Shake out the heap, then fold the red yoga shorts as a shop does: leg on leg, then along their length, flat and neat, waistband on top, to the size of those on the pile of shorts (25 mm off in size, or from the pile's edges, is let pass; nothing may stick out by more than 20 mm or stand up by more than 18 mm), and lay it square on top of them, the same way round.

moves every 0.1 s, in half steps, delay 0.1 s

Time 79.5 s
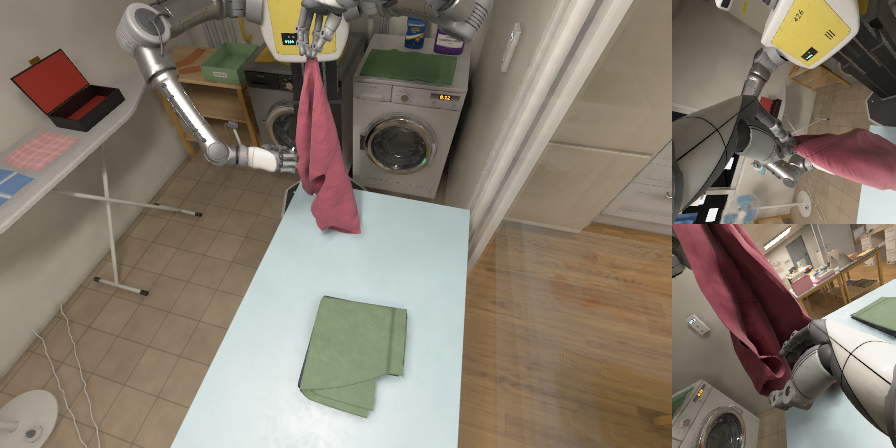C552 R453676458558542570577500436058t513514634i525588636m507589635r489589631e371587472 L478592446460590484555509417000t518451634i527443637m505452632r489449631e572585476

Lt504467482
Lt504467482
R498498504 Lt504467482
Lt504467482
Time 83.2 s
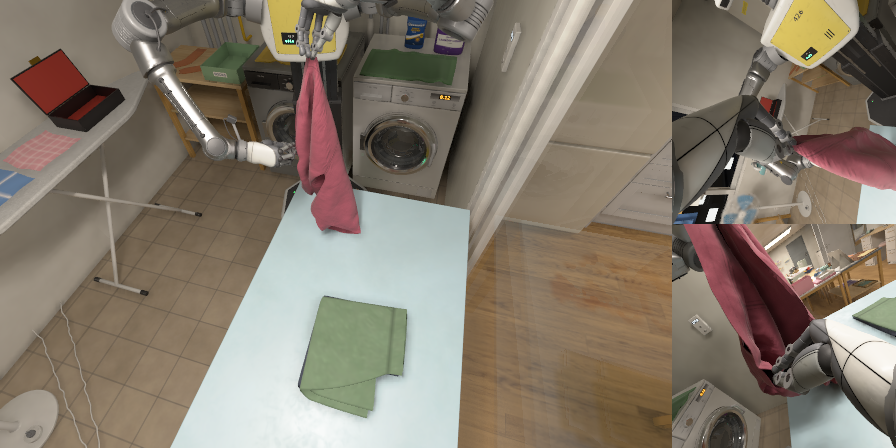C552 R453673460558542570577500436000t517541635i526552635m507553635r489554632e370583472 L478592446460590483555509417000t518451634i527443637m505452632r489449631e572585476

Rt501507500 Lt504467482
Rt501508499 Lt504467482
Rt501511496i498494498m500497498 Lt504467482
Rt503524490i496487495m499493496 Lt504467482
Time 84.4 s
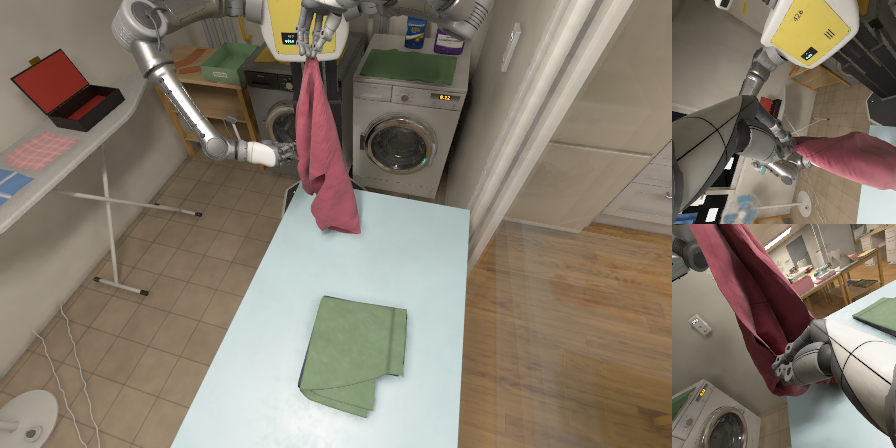C552 R453673460558542570577500436000t519552633i527556636m506542630r489551632e370583472 L478592446460590484555509417000t518451634i527443637m505452632r489449631e572585476

Rt504520490i494481492m500501502r500499500 Lt504467482
Rt507533482i493474488m499494498 Lt504467482
Rt507531483i491476489 Lt504467482
Rt504530483 Lt504467482
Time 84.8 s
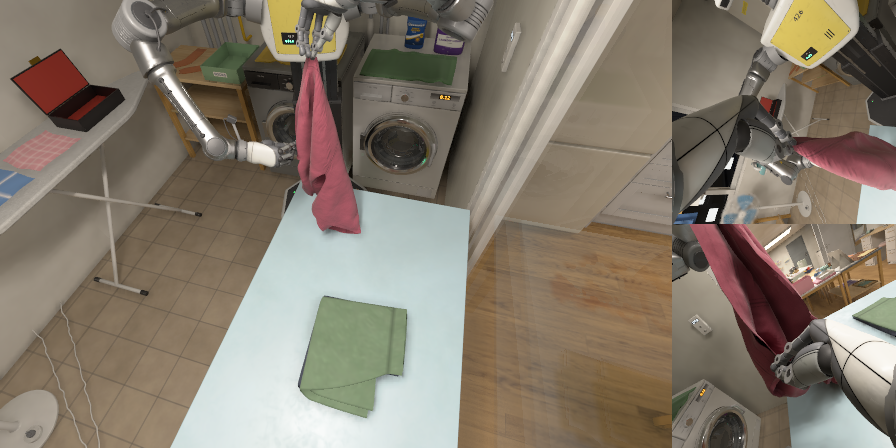C552 R453673460558542570577500436000t519552632i528555636m506546632r489552632e370583472 L478592446460590484555509417000t518451634i527443637m505452632r489449631e572585476

Rt499494501i499499499m501510503r500504500 Lt504467482
R496496498500498500500t497484503i501510502m502519506r500509501 Lt504467482
R490492492t494466503i500529503m501538507r499529503 Lt504467482
R488488486500498500500t492452501i499545500m502550504r500545500 Lt504467482
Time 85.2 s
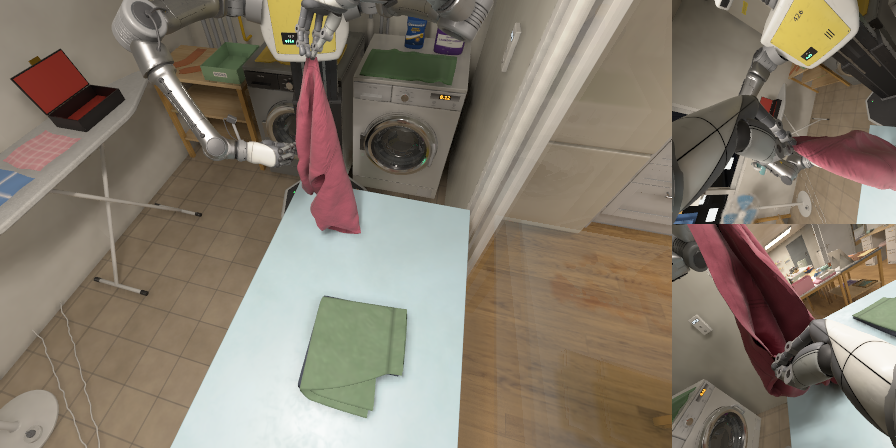C552 R452673460558542570577500436000t519550632i528559637m506550632r489555632e370583472 L478592446460590483555509417000t518451634i527443637m505452632r489449631e572585476

R488488482500496500500t494461498i501533498m498532500 Lt504467482
R487488479500494500500i498517497m498517498 Lt504467482
R488490476498494499500t499492499i498504498m499508498r500507498 Lt504467482
R489492474498492499500 Lt504467482
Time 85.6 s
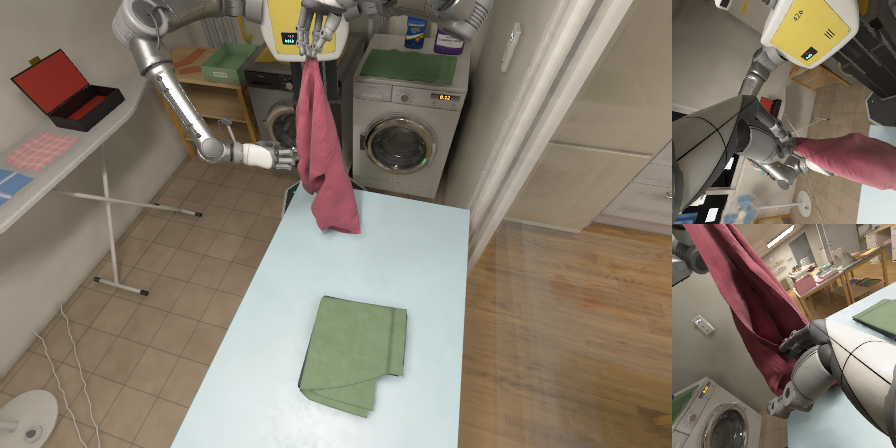C552 R450671456556542572579500439081t511501633i528601637m506597637r489599632e371582472 L478592446460590483555509417000t518451634i527443637m505452632r489449631e572585476

R491494475500490500500i499501499 Lt504467482
R494498474500490500500t500501500i499500500r500501500 Lt504467482
R496498472500488500500 Lt504467482
R501500472500486500500 Lt504467482
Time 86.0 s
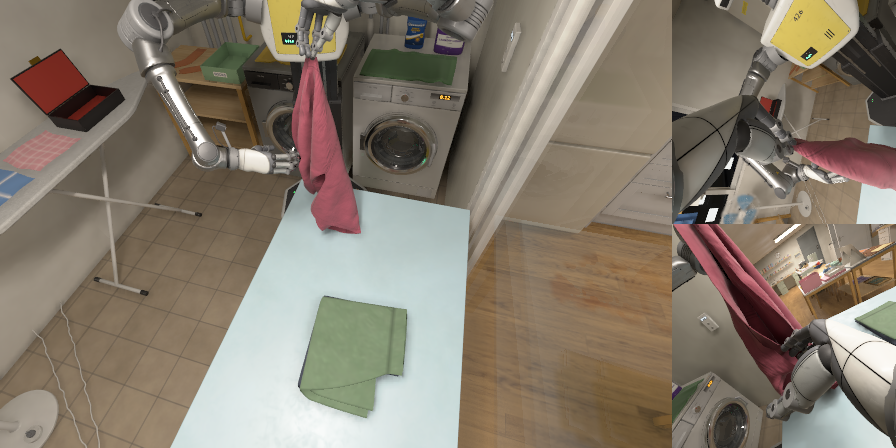C552 R447670450551542575583500444086t510499633i526602636m506602635r489602631e375584470 L478592446460590483555509417000t518451634i527443637m505452632r489449631e572585476

R505500472500486500500 Lt504467482
R510502472500486500500i500500499 Lt504467482
R509500473500486500500 Lt504467482
R509502478500486500500 Lt504467482
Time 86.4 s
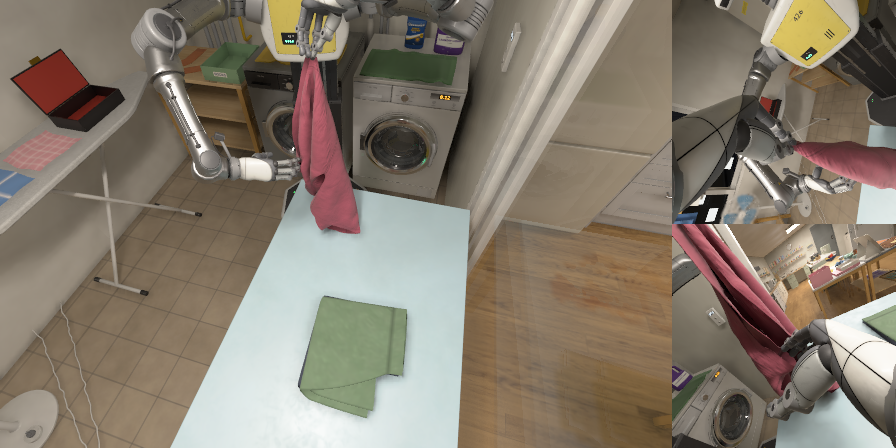C552 R448670443543542580588500453085t510500633i525602636m506602635r489603631e382589468 L478592446460590483555509417000t518451634i527443637m505452632r489449631e572585476

R507502483500490500500 Lt504467482
R506500492498494499500 Lt504467482
Lt504467482
R498498504 Lt504467482
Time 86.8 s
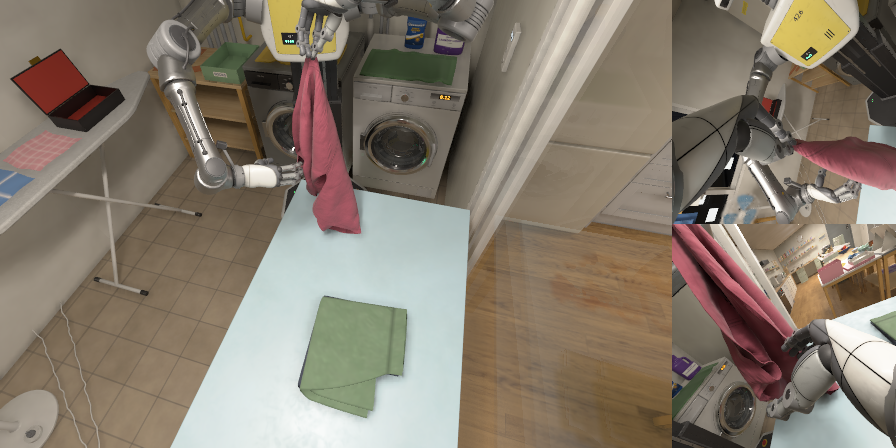C552 R449671439537542583592500460085t510500633i525602635m506602635r489603631e389595466 L478592445460590484555509417000t518451634i527443637m505452632r489449631e572585476

Lt504467482
Lt504467482
Lt504467482
Lt504467482
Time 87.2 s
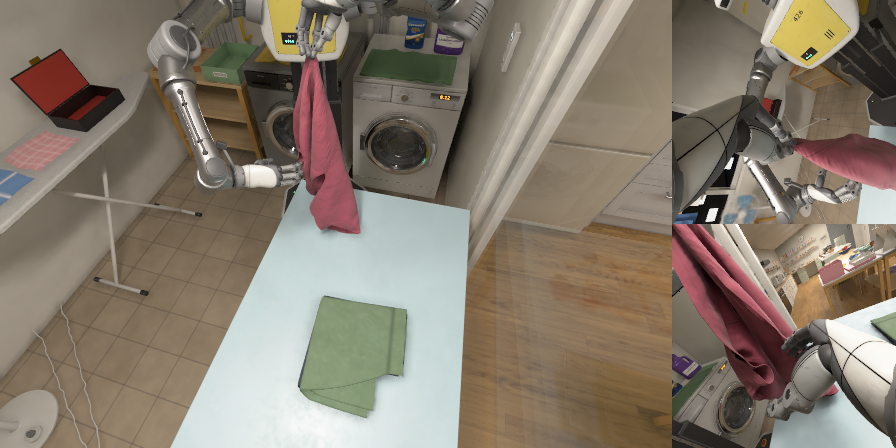C552 R449671439537542583592500460085t510500633i525602635m506602635r489603631e389595466 L478592446460590483555509417000t518451634i527443637m505452632r489449631e572585476

Lt504467482
Lt504467482
Lt504467482
Lt504467482
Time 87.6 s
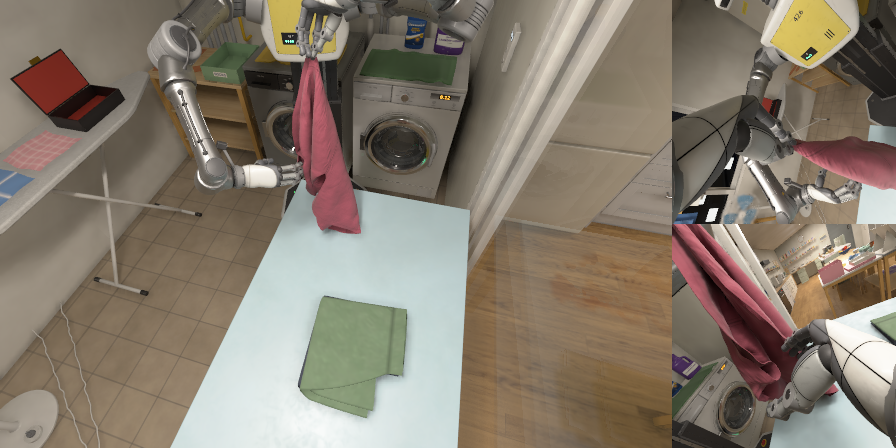C552 R449671439537542583592500460085t510500633i525602635m506602635r489603631e389595466 L478592446460590484555509417000t518451634i527443637m505452632r489449631e572585476

Lt504467482
Lt504467482
Lt504467482
Lt504467482
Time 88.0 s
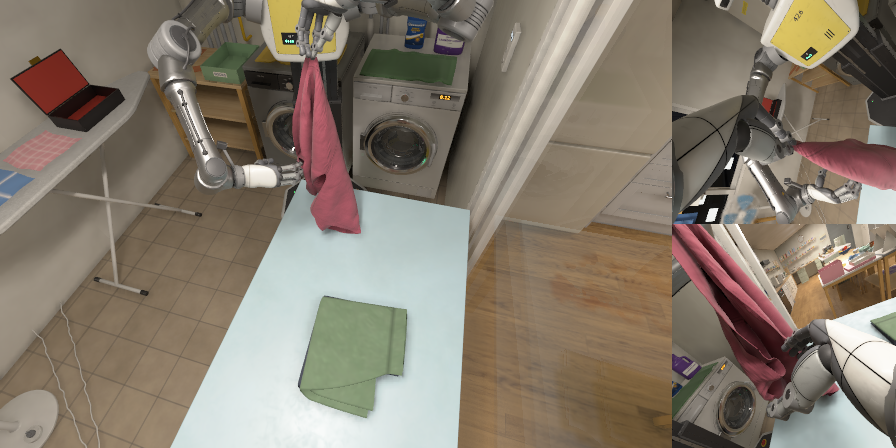C552 R449671439537542583592500460085t510500633i525602635m506602635r489603631e389595466 L478592446460590483555509417000t518451634i527443637m505452632r489449631e572585476

Lt504467482
Lt504467482
Lt504467482
Lt504467482
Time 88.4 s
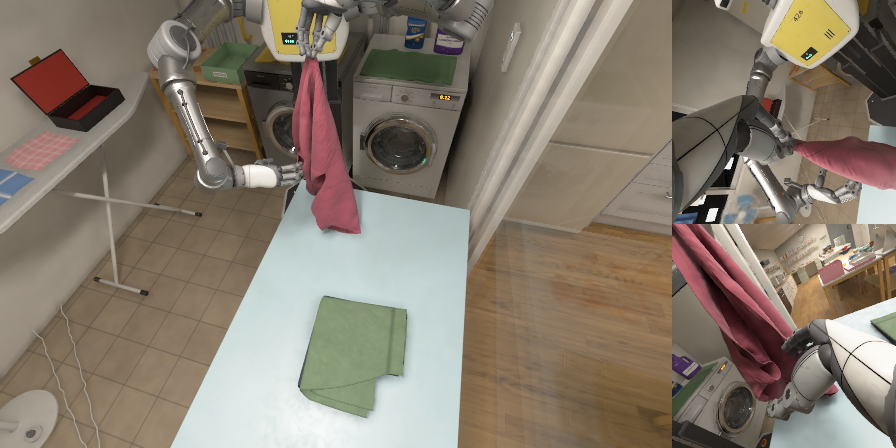C552 R449671439537542583592500460085t510500633i525602635m506602635r489603631e389595466 L478592446460590484555509417000t518451634i527443637m505452632r489449631e572585476

Lt504467482
Lt504467482
Lt504467482
Lt504467482
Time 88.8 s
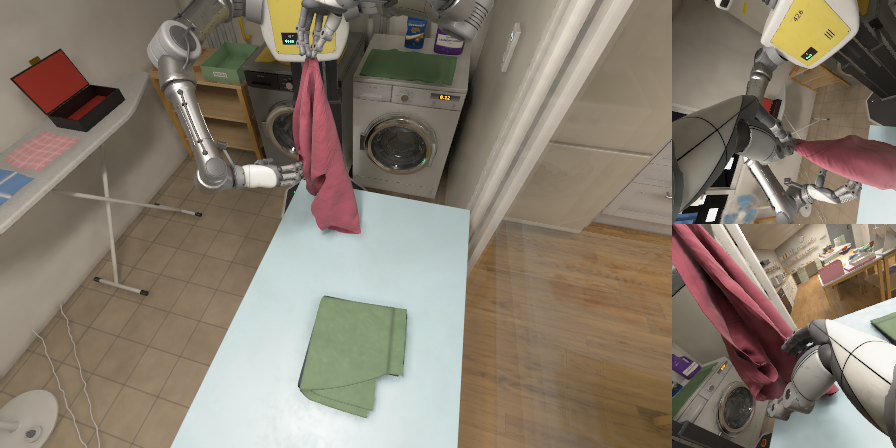C552 R449671439537542583592500460085t510500633i525602635m506602635r489603631e389595466 L478592446460590484555509417000t518451634i527443637m505452632r489449631e572585476

Lt504467482
Lt504467482
Lt504467482
Lt504467482
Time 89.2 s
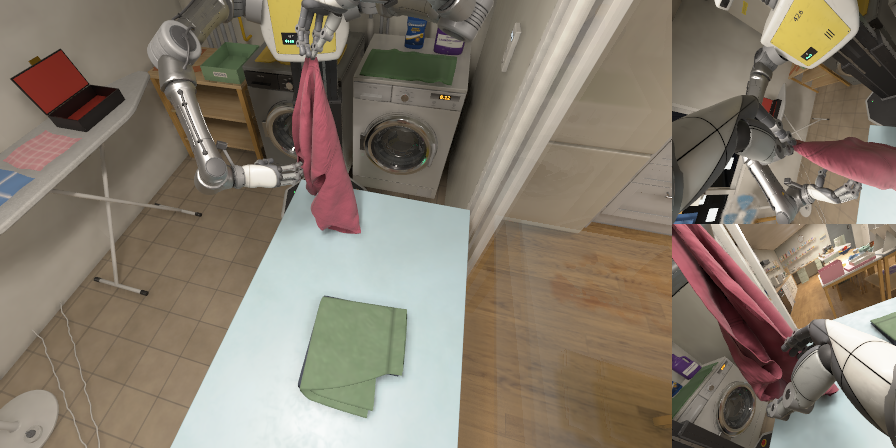C552 R449671439537542583592500460085t510500633i525602635m506602635r489603631e389595466 L478592446460590483555509417000t518451634i527443637m505452632r489449631e572585476

Lt504467482
Lt504467482
Lt504467482
Lt504467482
Lt504467482
Lt504467482
Lt504467482
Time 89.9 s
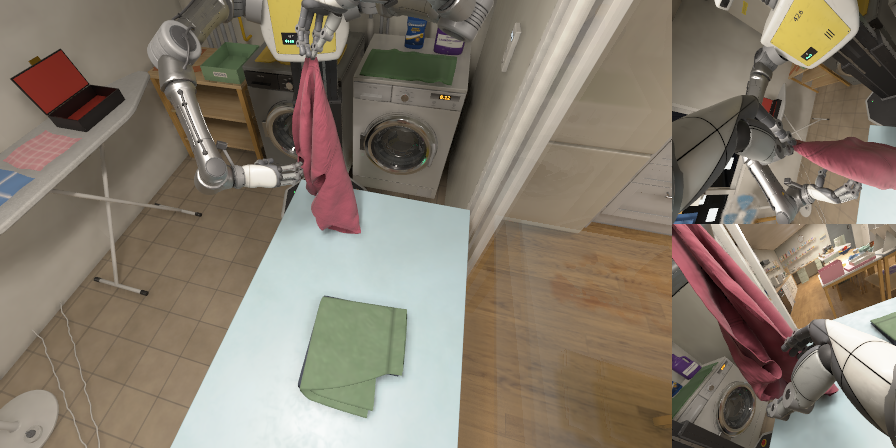C552 R449671439537542583592500460085t510500633i525602635m506602635r489603631e389595466 L478592446460590484555509417000t518451634i527443637m505452632r489449631e572585476

Lt504467482
Lt504467482
Lt504467482
Lt504467482
Lt504467482
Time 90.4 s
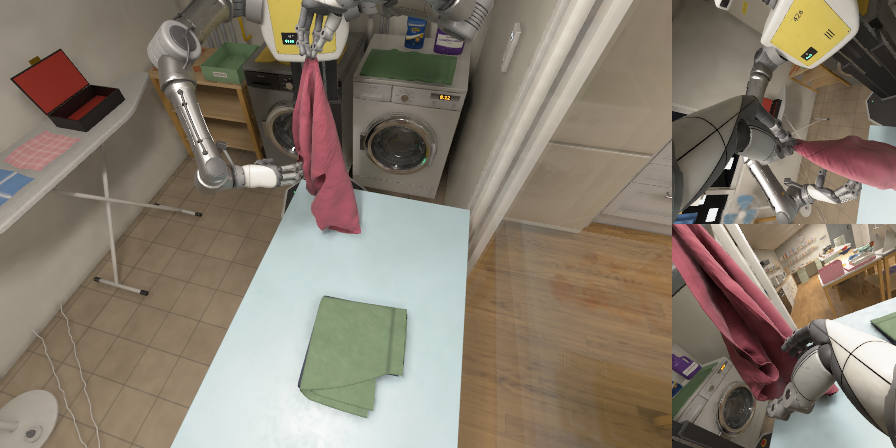C552 R449671439537542583592500460085t510500633i525602635m506602635r489603631e389595466 L478592446460590484555509417000t518451634i527443637m505452632r489449631e572585476

Lt504467482
Lt504467482
Lt504467482
Lt504467482
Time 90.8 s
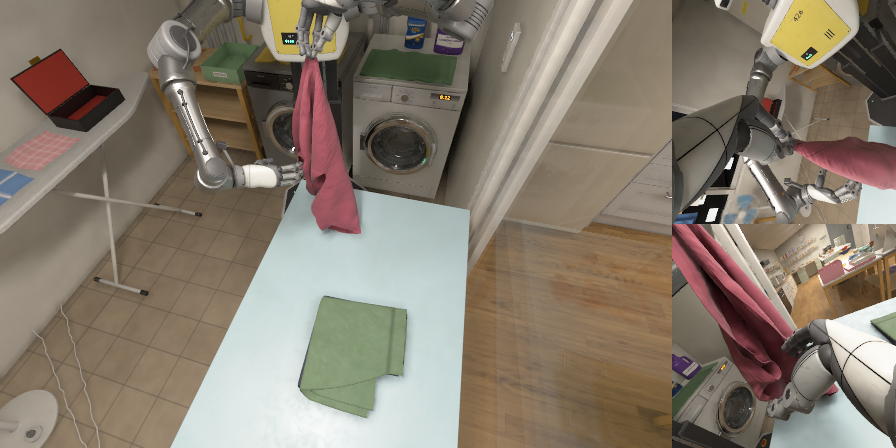C552 R449671439537542583592500460085t510500633i525602635m506602635r489603631e389595466 L478592446460590484555509417000t518451634i527443637m505452632r489449631e572585476

Lt504467482
Lt504467482
Lt504467482
Lt504467482
Lt504467482
Lt504467482
Lt504467482
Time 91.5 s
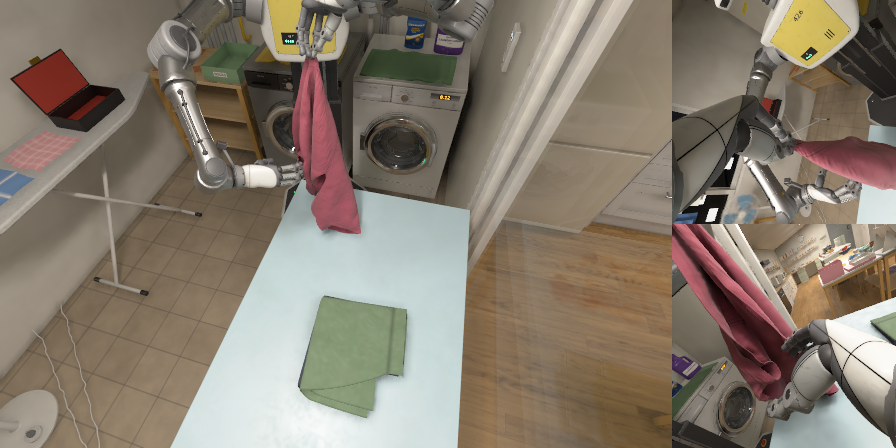C552 R449671439537542583592500460085t510500633i525602635m506602635r489603631e389595466 L478592446460590484555509417000t518451634i527443637m505452632r489449631e572585476

Lt504467482
Lt504467482
Lt504467482
Lt504467482
Lt504467482
Lt504467482
Lt504467482
Lt504467482
Lt504467482
Lt504467482
Lt504467482
Lt504467482
Lt504467482
Lt504467482
Lt504467482
Lt504467482
Lt504467482
Lt504467482
Lt504467482
Lt504467482
Lt504467482
Lt504467482
Lt504467482
Lt504467482
Lt504467482
Lt504467482
Lt504467482
Lt504467482
Lt504467482
Lt504467482
Lt504467482
Lt504467482
Lt504467482
Lt504467482
Lt504467482
Lt504467482
Lt504467482
Lt504467482
Lt504467482
Lt504467482
Rt500503500i500497500m500498500r500498500 Lt504467482
R496498505500504500500t501507500i500493500m500495500r500494500 Lt504467482
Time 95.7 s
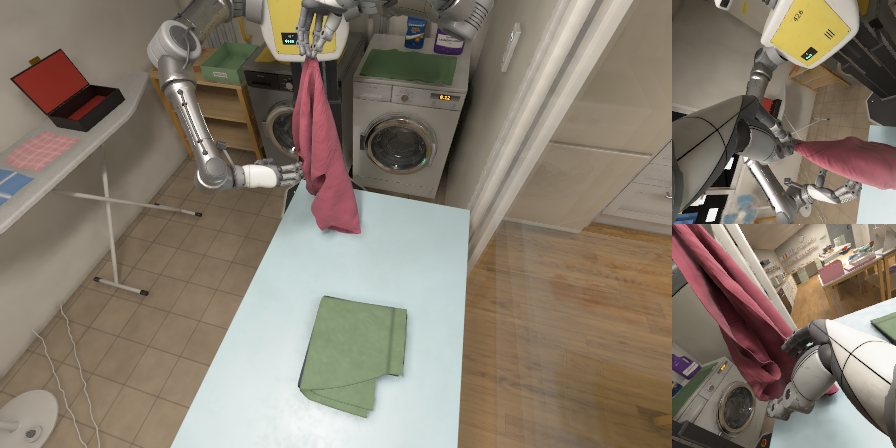C552 R449671439537542583592500460085t510500633i525602635m506602635r489603631e389595466 L478592446460590484555509417000t518451634i527443637m505452632r489449631e572585476

R492500503500510500500i500493500m500495500 Lt504467482
R488500504500516500500t501505500m500495500r500494500 Lt504467482
R485500505500520500500t500504500i500497500m500499500r500495500 Lt504467482
R483500504500522500500t500501500i500499500m500497500r500498500 Lt504467482
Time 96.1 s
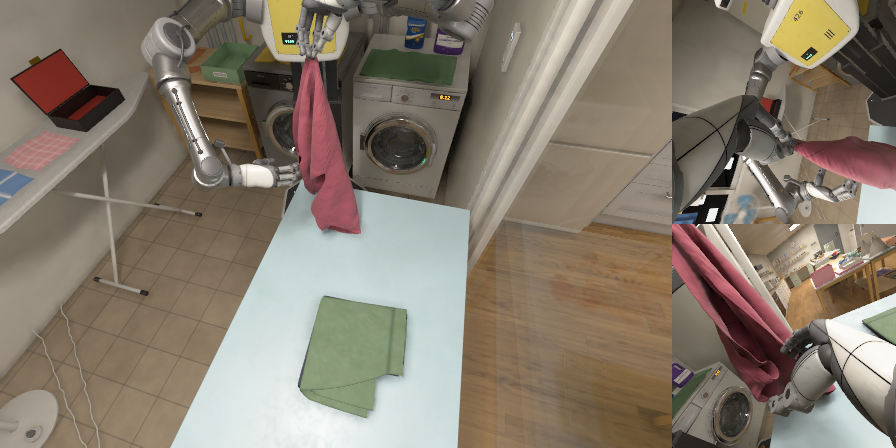C552 R448672439543542580588500452071t512507633i525594635m506596635r489595631e385593467 L478592446460590484555509417000t518451634i527443637m505452632r489449631e572585476

R483502504500522500500 Lt504467482
R483502504500522500500 Lt504467482
R483502504499522502500 Lt504467482
R485502505499522502500 Lt504467482
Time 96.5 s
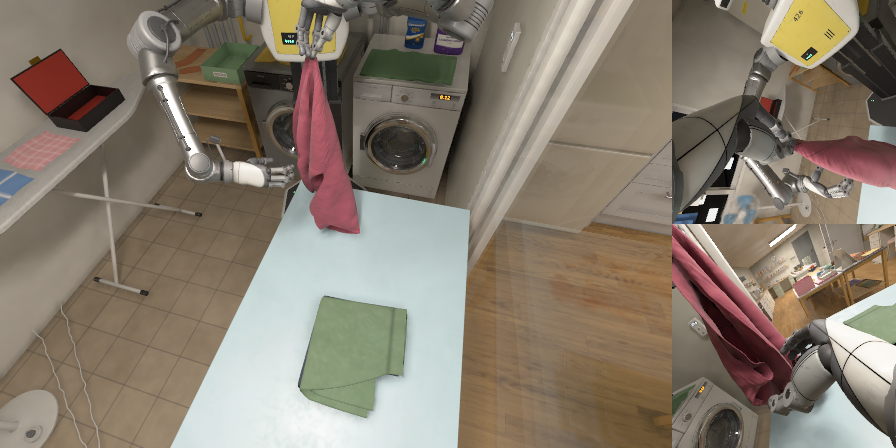C552 R445672439556541572579500439069t512508633i525593635m506594635r489594631e377590469 L478592446460590484555509417000t518451634i527443637m505452632r489449631e572585476

R488500504500522500500 Lt504467482
R488500504500518500500 Lt504467482
R490500504498514499500 Lt504467482
R494500504500508500500 Lt504467482
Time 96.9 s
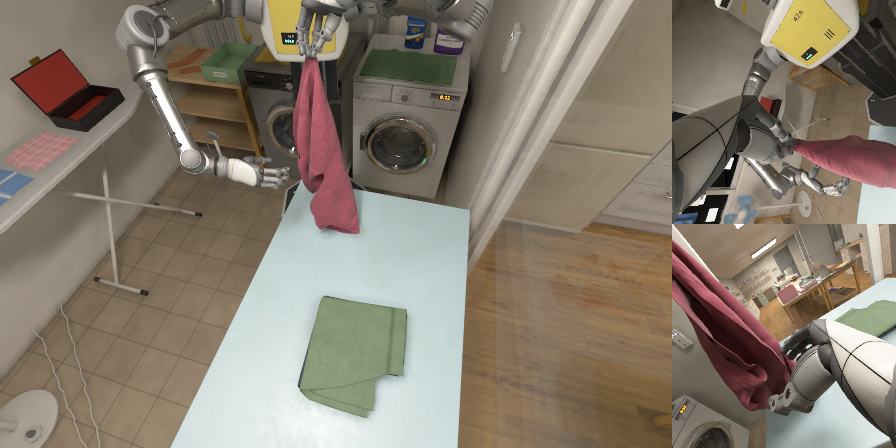C552 R443673439565542563570500428069t512508633i525593635m506594635r489594631e370588472 L478592446460590484555509417000t518451634i527443637m505452632r489449631e572585476

R497498503500504500500 Lt504467482
R501498503 Lt504467482
Lt504467482
Lt504467482
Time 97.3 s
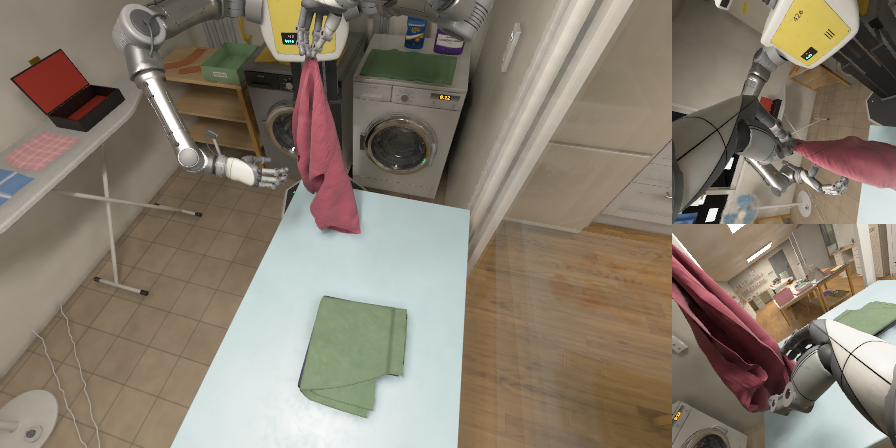C552 R443673439567542561567500426069t512508633i525593635m506594635r489594631e367587473 L478592446460590484555509417000t518451634i527443637m505452632r489449631e572585476

Lt504467482
Lt504467482
Lt504467482
Lt504467482
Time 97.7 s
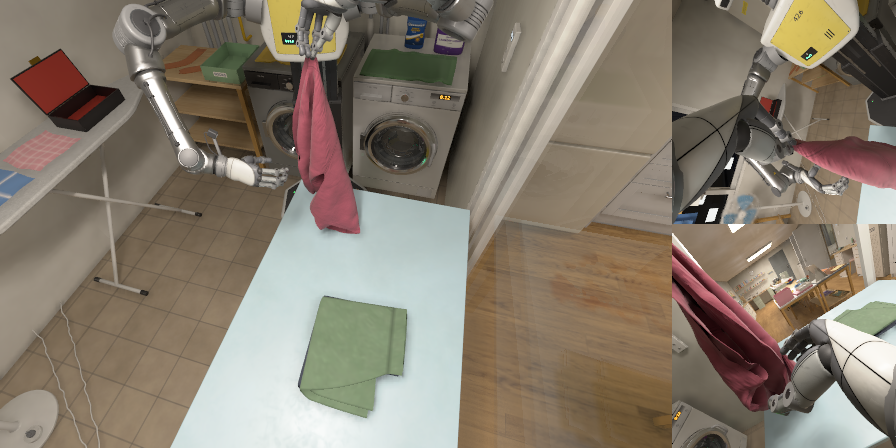C552 R443673439567542561567500426069t512508633i525593635m506594635r489594631e368587473 L478592446460590484555509417000t518451634i527443637m505452632r489449631e572585476

Lt504467482
Lt504467482
Lt504467482
Lt504467482
Lt504467482
Lt504467482
Lt504467482
R503498503500496500500t500503500i500498500m500497500r500498500 Lt504467482
R512500503501492498500t500506500i500496500m500499500 Lt504467482
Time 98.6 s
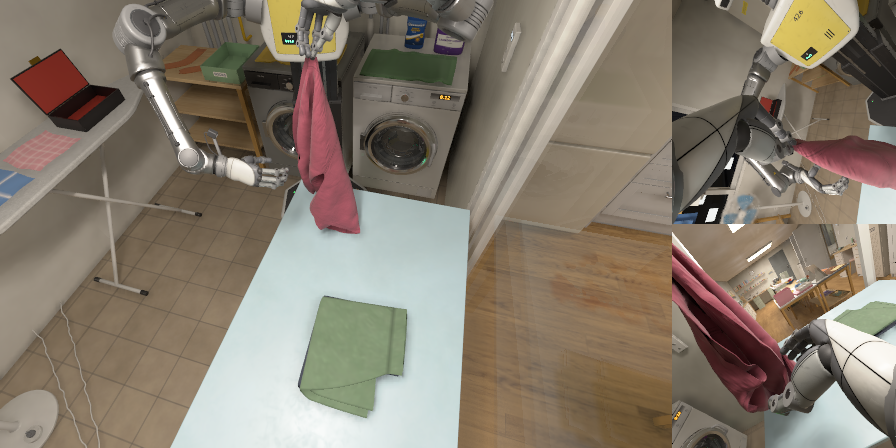C552 R443673439567542561567500426069t512508633i525593635m506594635r489594631e368587473 L478592446460590483555509417000t518451634i527443637m505452632r489449631e572585476

R521502502501488498500t500502500i500498500 Lt504467482
R527504503501484498500m500499500 Lt504467482
R531504504503482499500 Lt504467482
R532504507503482499500 Lt504467482
